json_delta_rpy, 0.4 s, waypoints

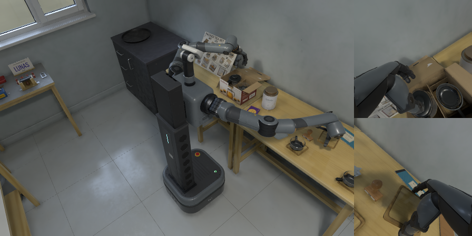R 543 -678 851, 5 3 -100, 99 12 5, 65, tips 17 -9 123, 29 101 125, 6 45 64, -14 43 57. L 582 84 998, -15 -11 -98, -99 -3 15, 64, tips 17 -6 124, 27 -87 125, 6 -85 125, -13 -40 66. Base. Camera -653 -1007 2055, 36 63 -69, 80 -58 -11

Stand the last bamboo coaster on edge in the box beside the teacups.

{"right": {"position": {"x": 27.0, "y": 78.0, "z": 69.9}, "rotation": {"roll": 10.6, "pitch": -3.8, "yaw": -10.2}, "grip": 0.52, "thumb": {"thumb_x": 2.8, "thumb_y": 23.6, "thumb_z": 3.0}, "index": {"index_x": -2.9, "index_y": -23.6, "index_z": 2.7}, "middle": {"middle_x": 0.0, "middle_y": 0.1, "middle_z": 0.0}, "ring": {"ring_x": 0.1, "ring_y": 0.1, "ring_z": 0.0}}, "left": {"position": {"x": 20.0, "y": -85.2, "z": 62.2}, "rotation": {"roll": -9.0, "pitch": 10.1, "yaw": 9.6}, "grip": 0.42, "thumb": {"thumb_x": 0.0, "thumb_y": -9.8, "thumb_z": 0.0}, "index": {"index_x": -0.7, "index_y": 12.1, "index_z": 0.0}, "middle": {"middle_x": 0.0, "middle_y": 12.5, "middle_z": 0.0}, "ring": {"ring_x": -0.2, "ring_y": -0.1, "ring_z": -0.6}}, "base": {"forward": -0.1, "left": 0.0, "turn_left": 0.0}}
